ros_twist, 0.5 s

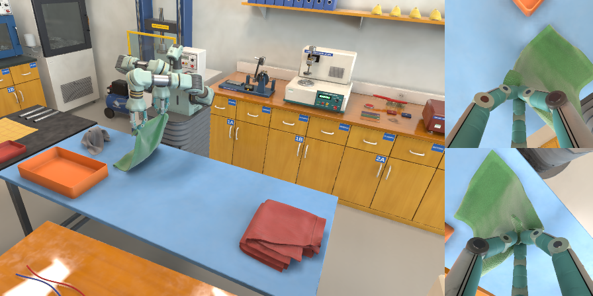R 389 133 276, 0 -3 -100, -25 97 -3, 4, tips 0 -10 147, 10 5 146, -6 6 147. L 598 133 275, 11 -5 -99, -26 -96 2, 0, tips 0 5 145, 4 -4 146, -12 -7 146. Base. Camera 1631 1059 940, -79 -35 -50, -44 90 5

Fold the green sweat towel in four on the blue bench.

right_twist: {linear: {x: 0.003, y: 0.126, z: -0.005}, angular: {x: 0.28, y: -0.01, z: -0.01}}
right_gripper: {position: 0.043}
right_thumb: {thumb_x: 0.000, thumb_y: 0.000, thumb_z: 0.000}
right_index: {index_x: 0.000, index_y: 0.000, index_z: 0.000}
right_middle: {middle_x: 0.000, middle_y: 0.000, middle_z: 0.000}
left_twist: {linear: {x: 0.002, y: 0.127, z: -0.007}, angular: {x: 0.16, y: 0.05, z: 0.01}}
left_gripper: {position: 0.044}
left_thumb: {thumb_x: 0.000, thumb_y: 0.000, thumb_z: 0.000}
left_index: {index_x: 0.000, index_y: 0.000, index_z: 0.000}
left_middle: {middle_x: 0.000, middle_y: 0.000, middle_z: 0.000}
cmd_vel: {linear: {x: 0.000, y: 0.000}, angular: {z: 0.000}}
